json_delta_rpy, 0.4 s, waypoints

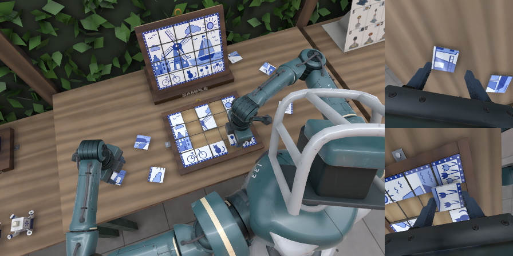R 295 -17 49, 1 -1 -100, -97 22 -2, 54. L 382 420 44, 0 0 -100, 69 -72 0, 69. Base. Camera 37 261 864, 40 -17 -90, -46 -89 -4

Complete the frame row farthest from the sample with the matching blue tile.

{"right": {"position": {"x": -8.6, "y": 16.4, "z": -4.3}, "rotation": {"roll": 0.7, "pitch": 0.2, "yaw": 3.0}, "grip": 0.42}, "left": {"position": {"x": -1.4, "y": 15.7, "z": -6.1}, "rotation": {"roll": 0.0, "pitch": 0.0, "yaw": 1.5}}, "base": {"forward": 0.0, "left": -0.1, "turn_left": 0.0}}
